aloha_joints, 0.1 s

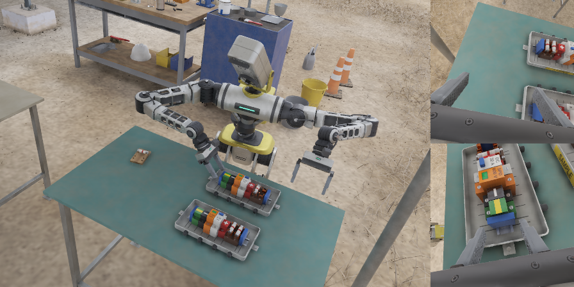R joints 82 51 -89 128 -93 49 -6, 355 -32 58, 9 64 -77, 99 -15 0, 58. L joints 9 97 7 127 84 -64 -146, 431 338 186, 64 -9 -77, -14 -99 0, 110. Torso joints 353. Base. Camera 1557 237 1067, -79 -20 -58, -32 94 12
[0.150, 1.702, 0.128, 2.220, 1.474, -1.114, -2.549, 1.00, 1.426, 0.887, -1.558, 2.228, -1.630, 0.855, -0.110, 0.52, 0.353, 0.000, 0.000, 0.000]

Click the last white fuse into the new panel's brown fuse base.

[0.145, 1.718, 0.142, 2.215, 1.493, -1.111, -2.552, 1.00, 1.541, 0.976, -1.535, 2.299, -1.566, 0.893, -0.010, 0.52, 0.349, 0.000, 0.000, 0.000]
